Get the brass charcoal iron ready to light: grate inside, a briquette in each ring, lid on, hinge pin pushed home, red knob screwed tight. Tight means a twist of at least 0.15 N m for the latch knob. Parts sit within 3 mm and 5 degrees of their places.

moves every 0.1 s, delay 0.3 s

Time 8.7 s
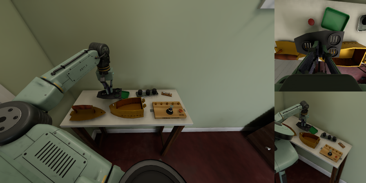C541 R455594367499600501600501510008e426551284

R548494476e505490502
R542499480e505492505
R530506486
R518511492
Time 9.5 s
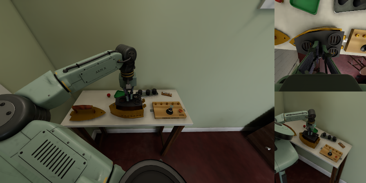C541 R487594352500600500599500512008e428545284

hold
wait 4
R500504500
R500509500500499501500
R500513500
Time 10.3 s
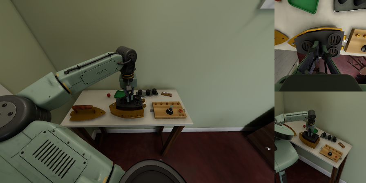C541 R487595352500600500599500512008e428546284

R500513500
R500514499
R500516500e498505499
R500521500e498507500
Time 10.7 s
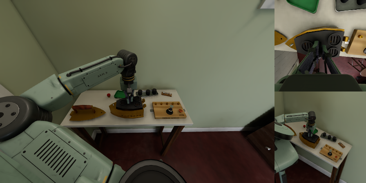C541 R487599352499600500599501513008e427548285

R500524500e497510501
R500524500e497511502
R500519500e498507501
R500512500e498505500
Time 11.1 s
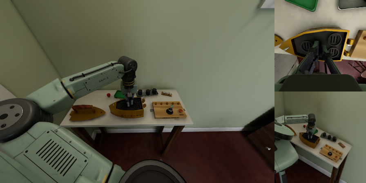C541 R487607352500600500599500513008e427550285

R500506499
hold
hold
R500499500
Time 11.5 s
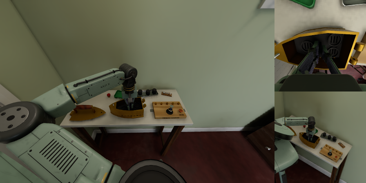C541 R487614352500600500599500513008e426554285

hold
R500500500500500500516
hold
hold
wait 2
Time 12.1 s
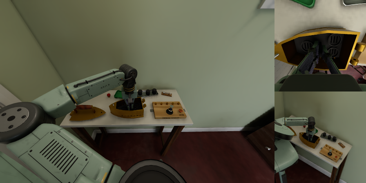C541 R487615352500600500599500513008e425554285

hold
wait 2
R500494500
R500487500
R500475500
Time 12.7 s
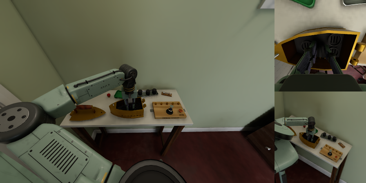C541 R487615352500600500599500513024e425554286

R502468502500498500522
R510469513500488500500e513479511
R519477525500477500500e521479525
R525487534500469500500e523494537
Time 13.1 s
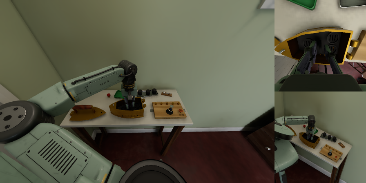C541 R487608352500600500599500513024e426552285

R526495535500466500500e523501538
R526500534500465500500e525498534
R525501533501465500500e527494530
R525502532501466500500e525505531
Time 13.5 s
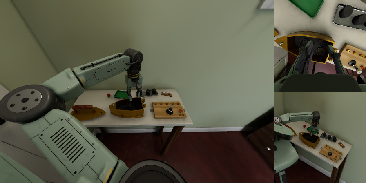C541 R494599362500600500589500545046e433546294

R525502533501465500500e526507531
R525504533501465500500
R526505534501465500500
R526508534501467500500
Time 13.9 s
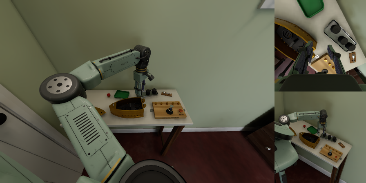C541 R504599374500600500562501578046e443546308

R524512533501471500500
R516515523501480500500e521504515
R510516513501488500500
R504513505501495500500
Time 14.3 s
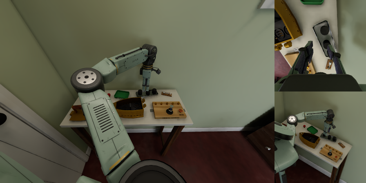C541 R515602390500600499514501599046e456548320

R501508502
R499504500
hold
hold
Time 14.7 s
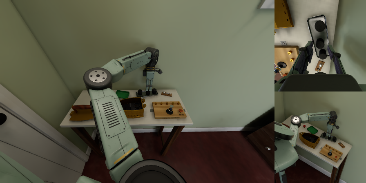C541 R519608395500600500498500600046e463550325

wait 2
R500505499
R499511499
R499517499
R500518500
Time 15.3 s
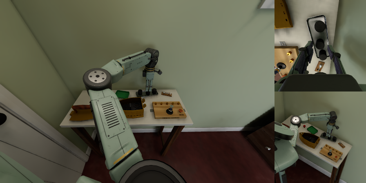C541 R519608395500600500498500600046e462550325

R500514500
R500507500
R500503500
hold
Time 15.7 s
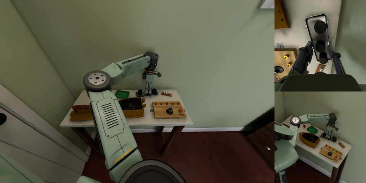C541 R519614394500600500498500600046e461553325

R500500500
R500499500500500499483
hold
R500500500500500500500
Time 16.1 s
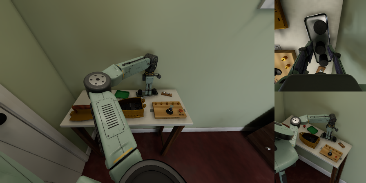C541 R519616394500600500498500600046e461555325

hold
hold
hold
R500500500500500500495
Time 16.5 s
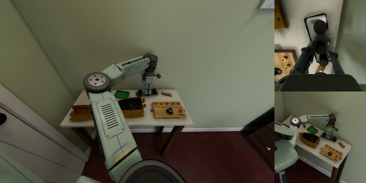C541 R519616394500600500498500600034e460555325

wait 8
R500494500
R499486499500503500500e501491498
R498473497500509500500e500485495
R495462492500516500500e497482492
R489457483500522500500e489482486
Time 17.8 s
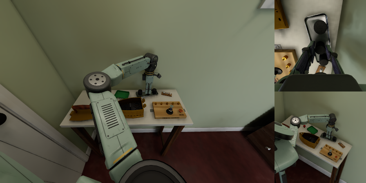C541 R519615394500600500498500600033e461554325

R483457474500527500500e480483479
R478465466499528500500e473487474
R474472460499530500500e469490470
R472482457499530500500e466497468
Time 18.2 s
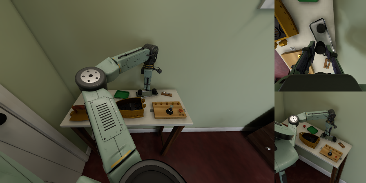C541 R516600390500600501523499597033e459548321

R470488455499530500500e465502466
R471498455499527500500e466508466
R475508460499523500500e470512469
R483517473499516500500
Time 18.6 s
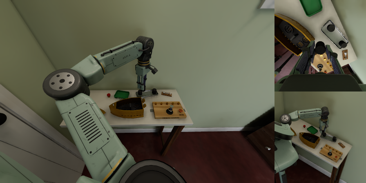C541 R507590376500600501556499583033e446543309

R491521486499510500500
R498517496
R499510500
R500503500
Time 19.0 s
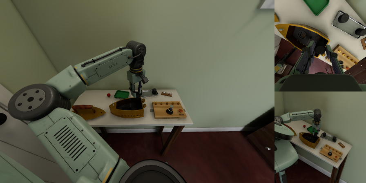C541 R497592360500600501581499559033e434548297

hold
hold
hold
hold
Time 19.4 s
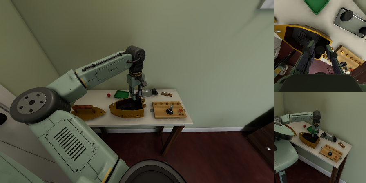C541 R496596359500600500582500557033e433551296

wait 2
R500504500
R500508500
R500512500
R500514500
R499515501
R500515501
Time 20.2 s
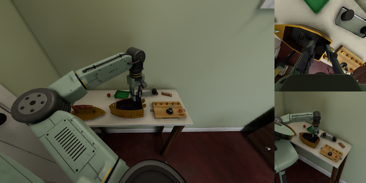C541 R496598359500600500582500557033e432551297

R500514501e500503501
R501512501
R501510501
R501509501
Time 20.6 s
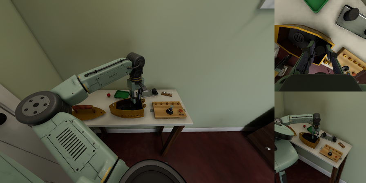C541 R496604359500600500582500557033e431555297

R501507501
R500506500
R500505500
R500505500
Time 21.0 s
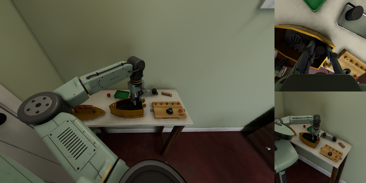C541 R497609360500600500582500557033e431556297

hold
hold
hold
R499500499500500500510
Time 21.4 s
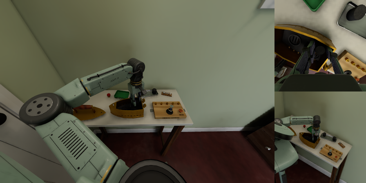C541 R497611360500600500582500557033e431557298

R499500499499500500504
hold
R500500500500500500500
hold
hold
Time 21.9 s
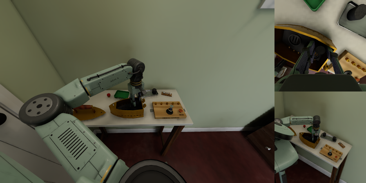C541 R496611360500600500582500557037e431557297

hold
hold
R500495500
R500490500
R500484500
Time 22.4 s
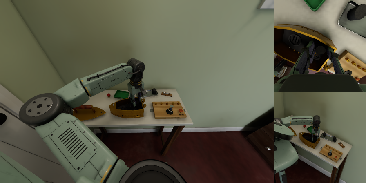C541 R496611360500600500582500557037e431557297

R501481502500501500509
R509478509500504500500
R518478518500508500500e519488521
R529486529500513501500e528490532
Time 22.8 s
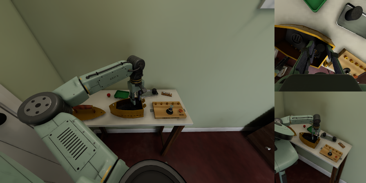C541 R496606360500600500582500557037e431556297

R536494536500516501500e535497539
R541500540500519500500e540503542
R540503541500520500500e541506539
R539505540501519500500e542506535
